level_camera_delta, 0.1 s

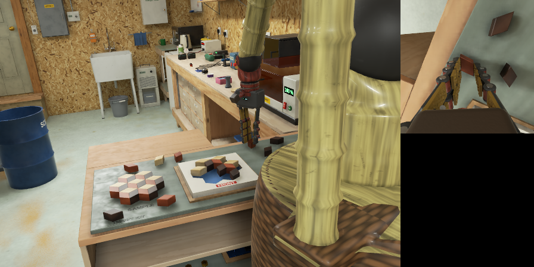R 150 451 1117, 0 100 0, 73 0 -69, 25. Base. Camera 499, -3 35 94, 100 7 0

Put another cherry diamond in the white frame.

R499482500500499500490 B500500500
